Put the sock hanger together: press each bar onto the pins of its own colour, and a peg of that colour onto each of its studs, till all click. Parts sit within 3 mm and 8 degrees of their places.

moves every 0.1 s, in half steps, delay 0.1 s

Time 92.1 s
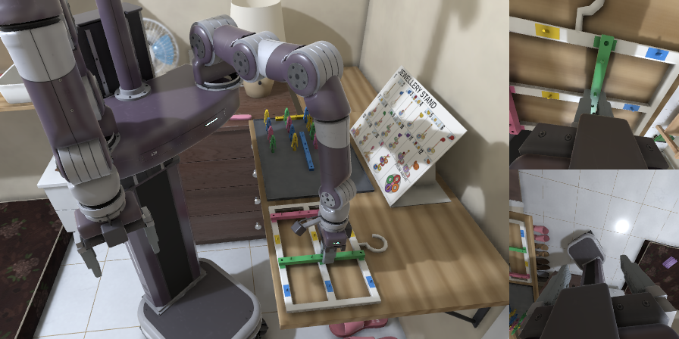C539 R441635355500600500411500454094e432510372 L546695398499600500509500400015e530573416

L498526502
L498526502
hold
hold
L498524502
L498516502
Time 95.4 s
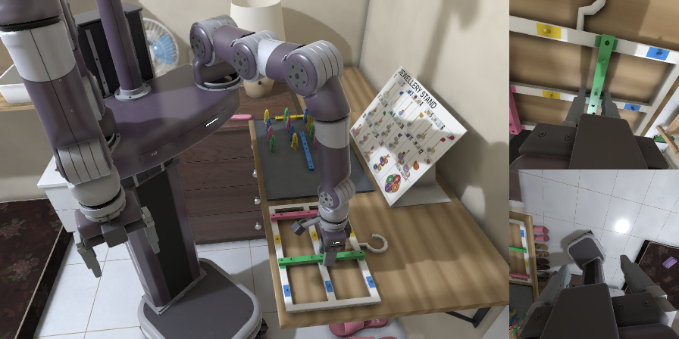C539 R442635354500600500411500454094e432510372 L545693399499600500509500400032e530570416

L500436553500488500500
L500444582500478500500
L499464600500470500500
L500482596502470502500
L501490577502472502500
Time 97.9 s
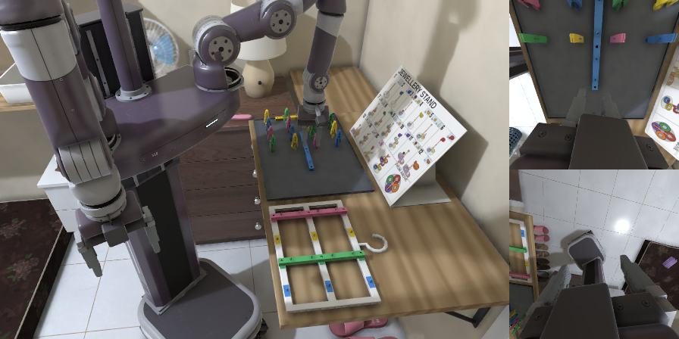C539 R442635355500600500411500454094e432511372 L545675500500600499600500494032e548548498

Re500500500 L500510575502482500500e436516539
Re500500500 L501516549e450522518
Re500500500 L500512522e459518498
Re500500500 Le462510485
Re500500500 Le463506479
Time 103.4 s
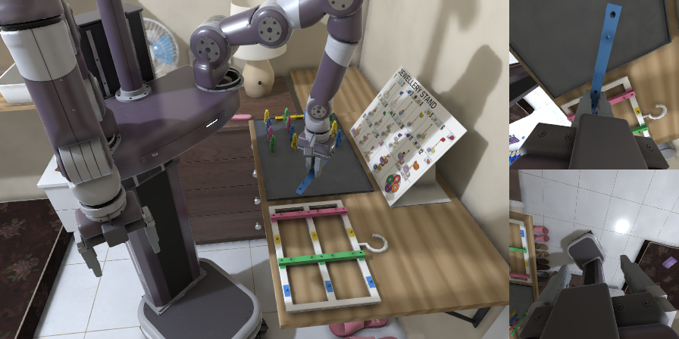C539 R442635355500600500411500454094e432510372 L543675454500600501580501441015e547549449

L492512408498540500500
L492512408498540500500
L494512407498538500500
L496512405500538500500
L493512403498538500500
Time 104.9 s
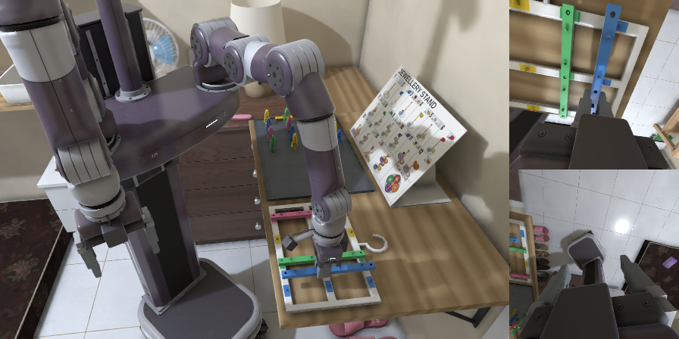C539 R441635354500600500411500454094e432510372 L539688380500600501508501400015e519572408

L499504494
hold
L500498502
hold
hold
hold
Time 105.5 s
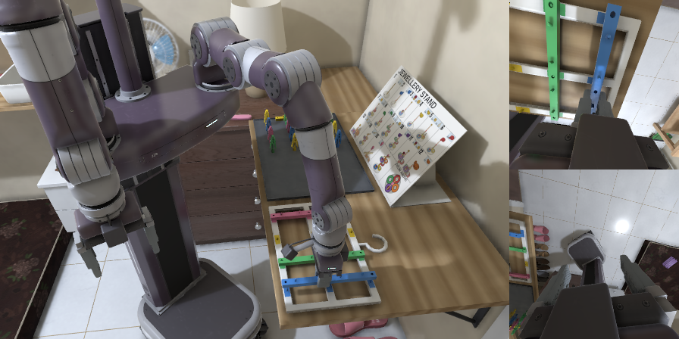C539 R441635354500600500411500454094e432510372 L539689377500600501508501400015e519573408

hold
hold
L501500504
L501500506
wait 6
L500506502498498500500
L502516500
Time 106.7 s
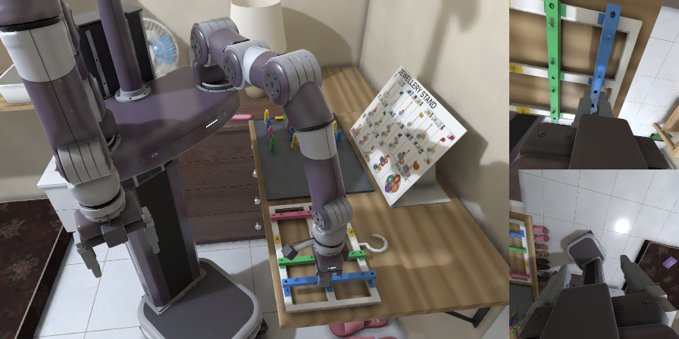C539 R441635354500600500411500454094e432510372 L539690378500600500508500400015e520574408

L502520502
L500518502
L498516502
L498514502
L500508502
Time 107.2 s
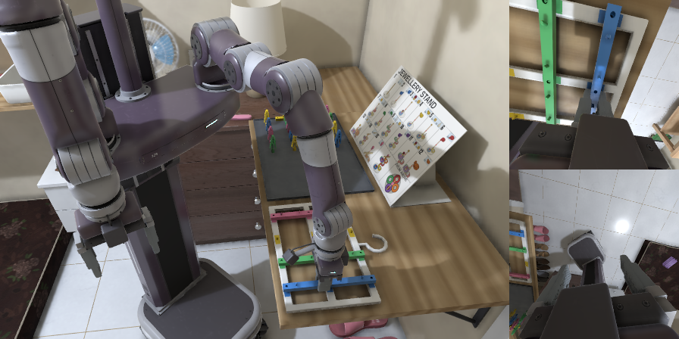C539 R441635354500600500411500454094e432510372 L540695378500600500509500400015e520579408

hold
hold
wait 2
L498508502
L498516502
L498522502
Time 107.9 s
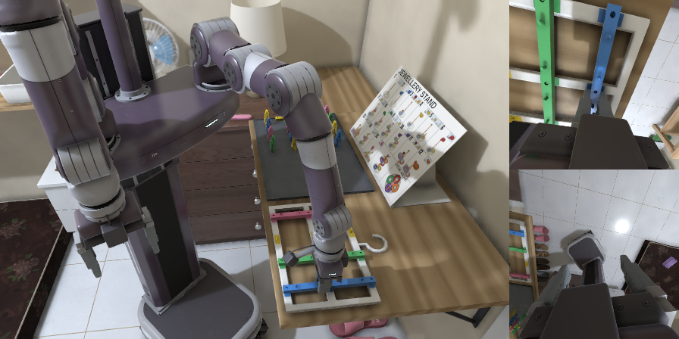C539 R441635355500600500411500454094e432510372 L540696378501600500509500400015e520579408

L498524502
L498526502
hold
hold
L498522502
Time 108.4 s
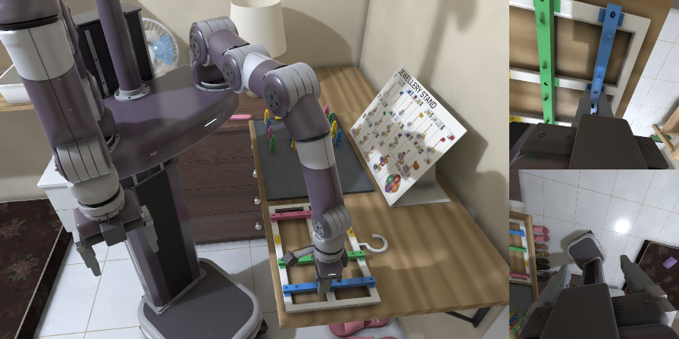C539 R441635355500600500411500454094e432511372 L540696378500600500509500400015e520580408

L498516502
L498508502
L498500502
L498492502
hold
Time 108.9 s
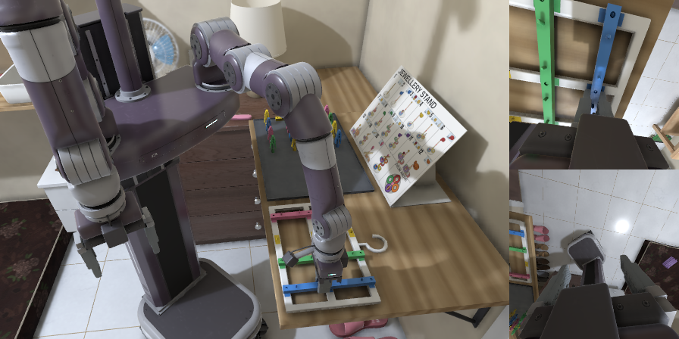C539 R442635354500600500411500454094e432511372 L540696378500600500509500400015e520579408

L498492502
hold
hold
hold
L500500502
L500504502
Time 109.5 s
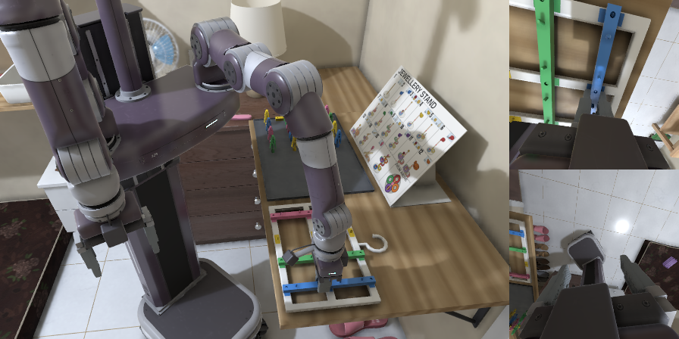C539 R441635354500600500411500454094e432510372 L540695377500600499509499400015e520579408

hold
L498500502
hold
hold
L498500502500500500517
hold
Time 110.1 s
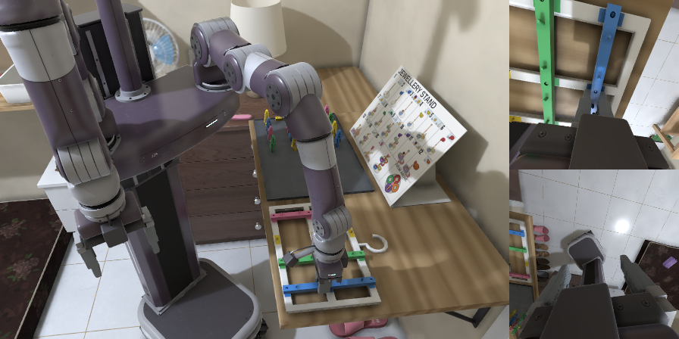C539 R441635354500600500411500454094e432510372 L540696377500600500509500400017e520579408

hold
hold
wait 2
L501484504
L499464506
L500442522
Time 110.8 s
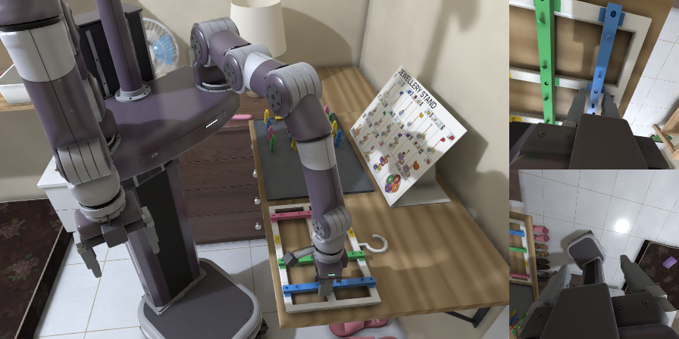C539 R441635354500600500411500454094e432510372 L540694378500600500509500400032e520576408

L499430549
L500432575
L500448596
L501466610
L502480614
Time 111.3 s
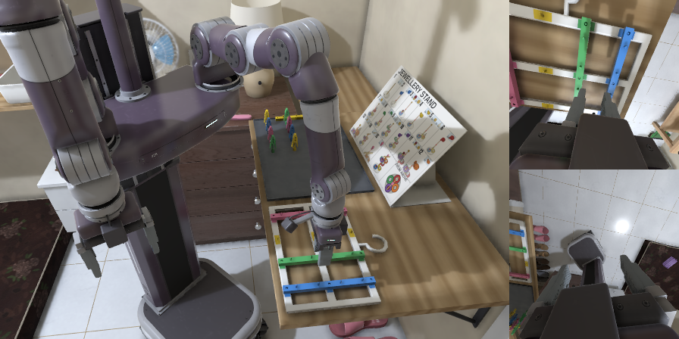C539 R441635354500600500411500454094e432510372 L540679394501600499509499400032e525556416

L502490616
L500494616
L500496616
L500496616
L500498616
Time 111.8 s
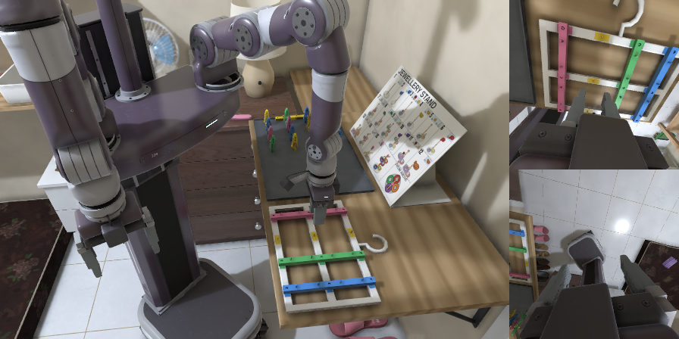C539 R441635354500600500411500454094e432510372 L540677423500600499509499400032e536550429

L500498616
L500498618
L500496616
L500496616
L498498615
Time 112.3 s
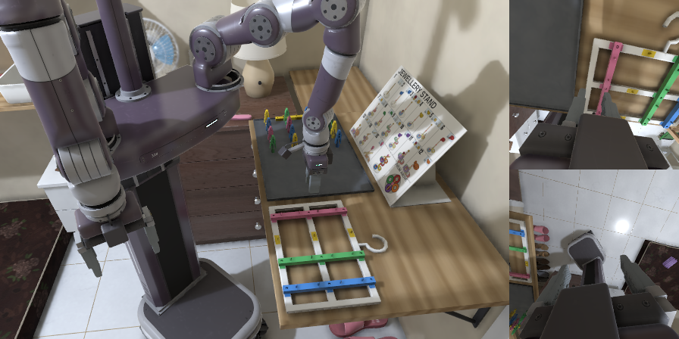C539 R442635355500600500411500454094e432510372 L540676452500600499509499400032e549550453

L498498616
L500496616
L500496616
L498496615
L498496615
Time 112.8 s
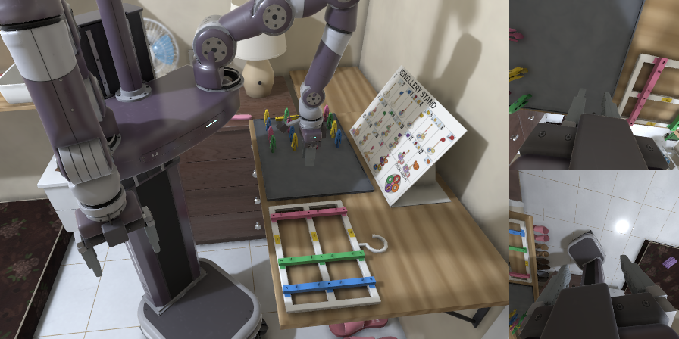C539 R442635355500600500411500454094e432511372 L541676482500600498509498400032e552550487

L500496614504502499500
L500498614
L498496615
L498496615
L500496614
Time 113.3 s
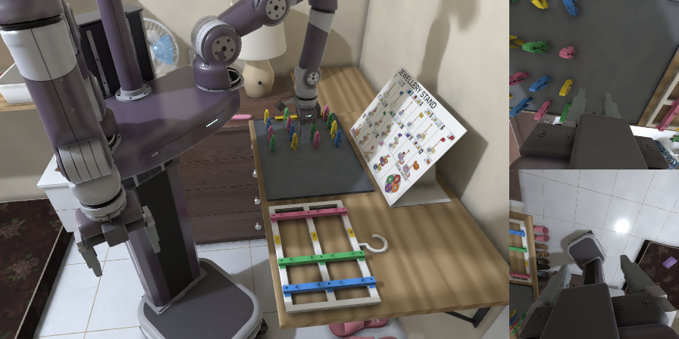C539 R442635355500600500411500454094e432511372 L541675508500600499508499400032e544548510

L500496614
L500496614
L500496614
L502494616
L500496614
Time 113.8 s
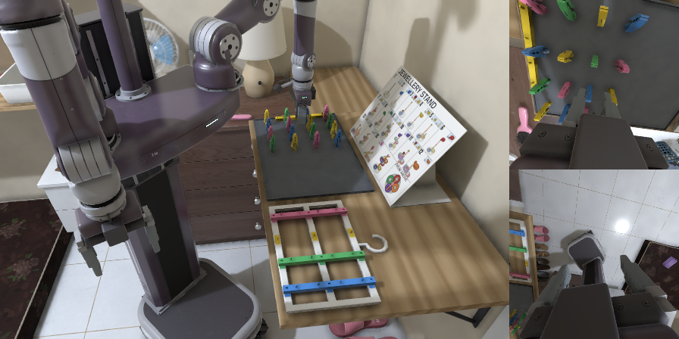C539 R442635355500600500411500454094e432511372 L541674540500600499508499400032e529549530

L498498615502500502500
L497500613
L499502610
L498508592
L496514564
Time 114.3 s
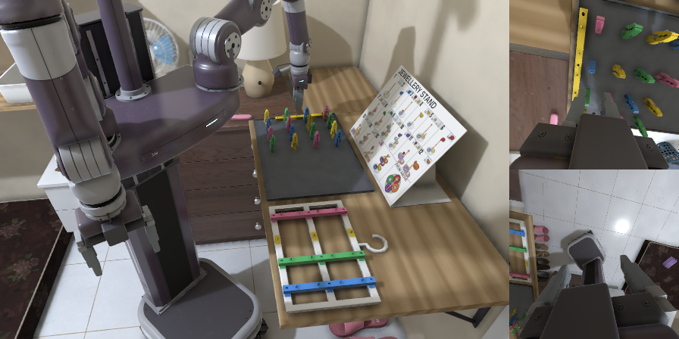C539 R442635355500600500411500454094e432511372 L541675569500600499508499400032e522558541

L497512537
L499506515
hold
hold
hold
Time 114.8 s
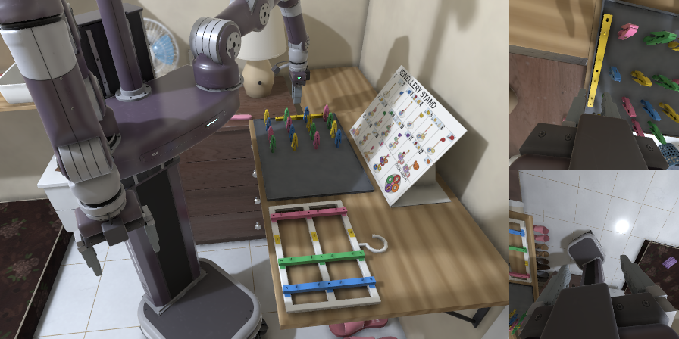C539 R442635355500600500411500454094e432511372 L541677575500600500508500400032e521562542

hold
hold
L499498496
hold
L499498496
hold
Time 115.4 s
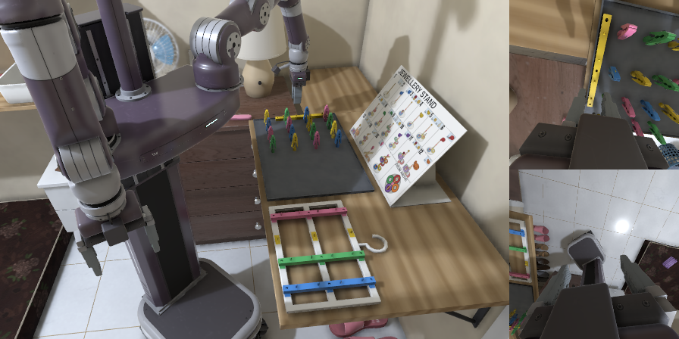C539 R442635355500600500411500454094e432511372 L541677575500600500508500400032e521562542

hold
L498514498
L497532496
L497550494
L497558496
L498560498
